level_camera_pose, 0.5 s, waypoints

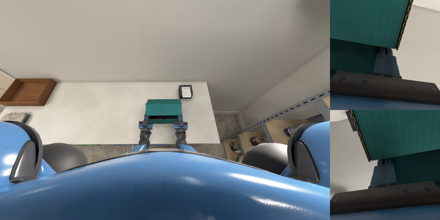R 115 759 356, 3 0 100, -100 -2 3, 2. L -137 757 360, 1 -1 100, -100 1 1, 3. Base. Head 0 63. Camera 897, 0 89 46, 100 0 0
R529690339503500600400498503002 L466689340501499600400501501003 B500500500 E500500

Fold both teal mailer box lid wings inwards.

R529690339503500600400498503009 L466690340501500600400501500004
